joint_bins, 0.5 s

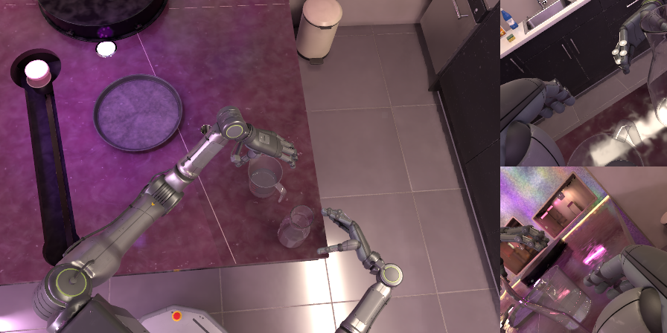R joints 42 18 50 99 -82 -3, 719 -117 134, -49 85 -18, 87 50 0, 114, tips 18 -13 147, 25 124 148, 5 125 149, -15 125 145, -33 123 122. L joints 51 17 83 48 -100 -19, 747 162 209, -8 -9 -99, -65 76 -1, 114, tips 18 35 134, 25 -145 134, 5 -145 135, -15 -146 130, -34 -141 108. Torso joints 833. Camera 271 -93 1479, 32 21 -92, 64 -76 5

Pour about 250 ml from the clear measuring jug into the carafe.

127 127 130 127 129 129 255 128 128 128 128 128 128 128 128 128 128 128 128 128 128 128 122 123 136 112 129 118 255 128 128 128 128 128 128 128 128 128 128 128 128 128 128 128 128
